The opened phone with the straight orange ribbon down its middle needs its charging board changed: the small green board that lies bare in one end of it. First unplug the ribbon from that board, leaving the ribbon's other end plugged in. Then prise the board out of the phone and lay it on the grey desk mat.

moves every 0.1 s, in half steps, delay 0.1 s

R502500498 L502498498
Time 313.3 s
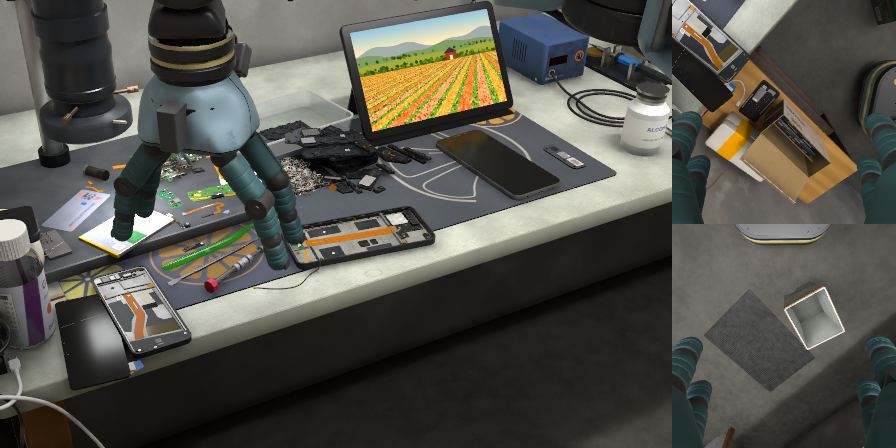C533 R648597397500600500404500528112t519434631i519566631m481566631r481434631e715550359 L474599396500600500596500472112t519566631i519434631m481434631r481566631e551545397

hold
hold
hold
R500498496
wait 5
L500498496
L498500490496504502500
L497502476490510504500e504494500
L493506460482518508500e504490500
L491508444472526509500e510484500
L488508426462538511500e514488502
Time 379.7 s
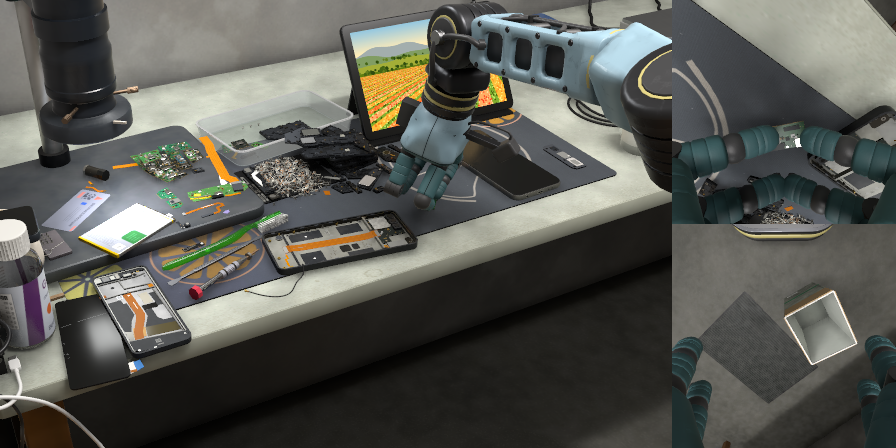C533 R649628397500600500404500528112t519434631i519566631m481566631r481434631e714580359 L525640474482598510458501409012t518517609i519489610m481495610r481506610e567576400

L504516498t500498499i500504498m500503498r500497498
L502510496
hold
hold
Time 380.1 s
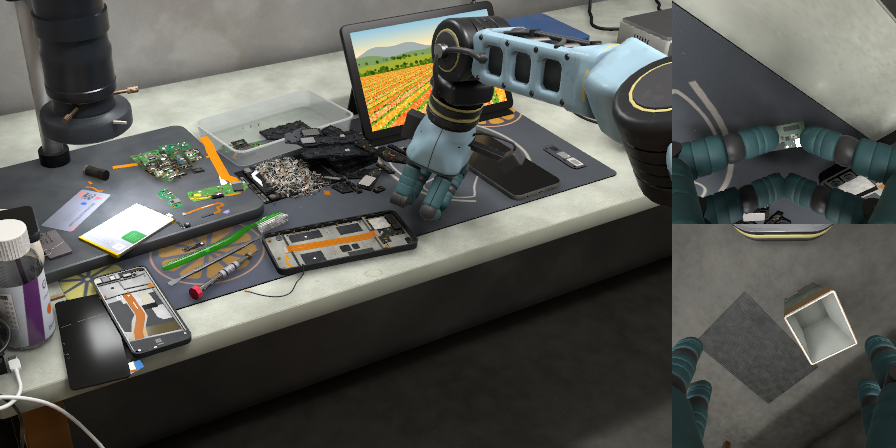C533 R649628397500600500404500528112t519434631i519566631m481566631r481434631e714580359 L526643475482598510458501409012t518517609i519489610m481494610r481506610e567577400

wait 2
Li500503498m500502498r500498498
L500498496t500499499i500499499m500496499r500503499
Lt500503499i500492499m500487499r500512499
Lt500505500i500490500m500485500r500514500
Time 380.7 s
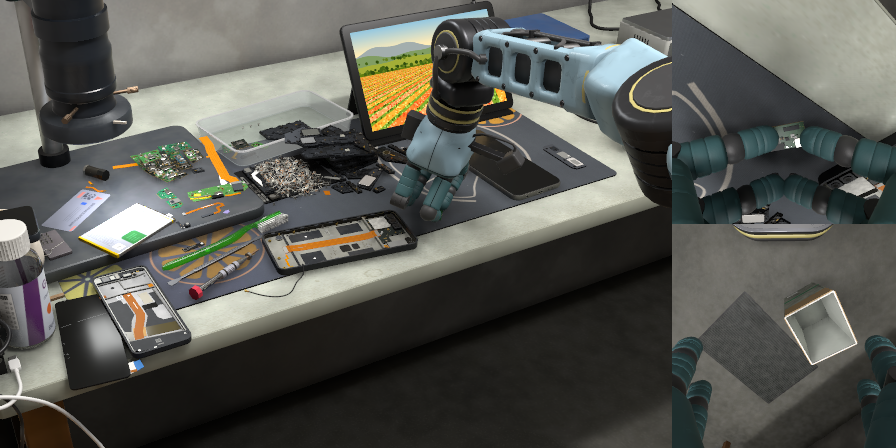C533 R649628397500600500404500528112t519434631i519566631m481566631r481434631e714580359 L526643475483598510458502409013t518517609i519488609m481490609r481510609e566577400

Li500489500m500488500
Li500491500
hold
Lt500502501i500495500m500498500r500503500
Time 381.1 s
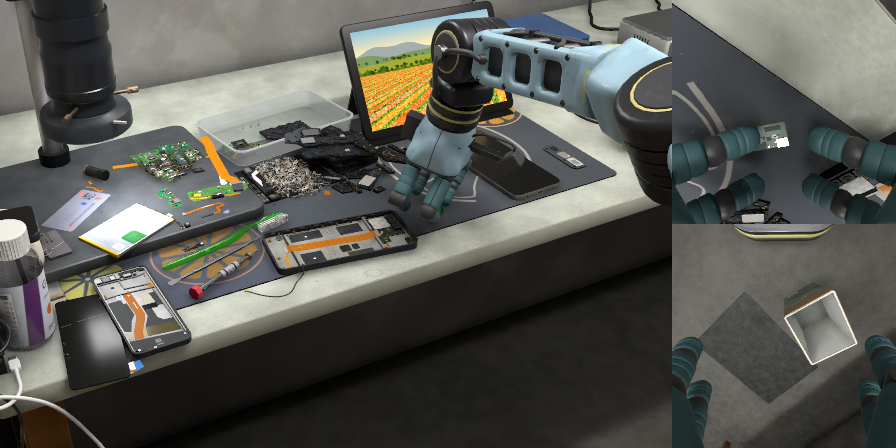C533 R649628397500600500404500528112t519434631i519566631m481566631r481434631e714580359 L525643475483598510458502409029t518521609i519476609m481479609r481521609e567577400

L502492496
L502486496t500504501i500497500m500497500r500503500
L502476496t500503500
L502462494t500503500i500496500m500497500r500503500
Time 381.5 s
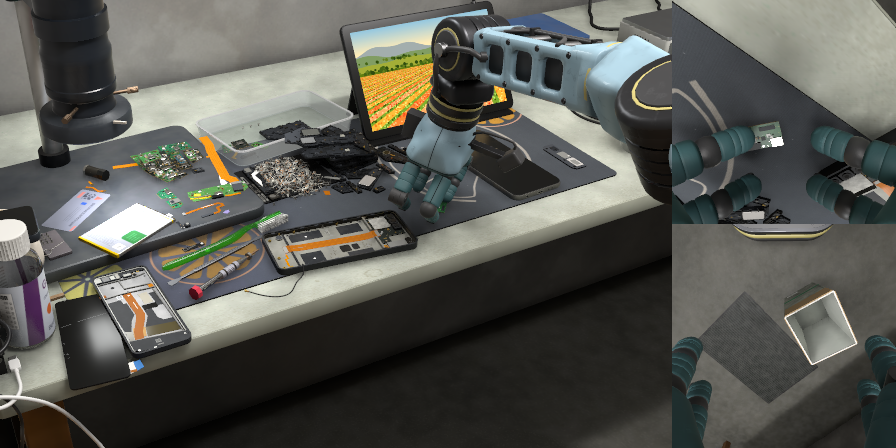C533 R649628397500600500404500528112t519434631i519566631m481566631r481434631e714580359 L526641475483598510458502409034t518525610i519475609m481476609r481524610e567576400

L502442488t500501500
L502420480t500502502i500494502m500497502r500503502
L505402466m500498502e538432487
L507396454t500502502i500492503m500497502r500503502e546422481
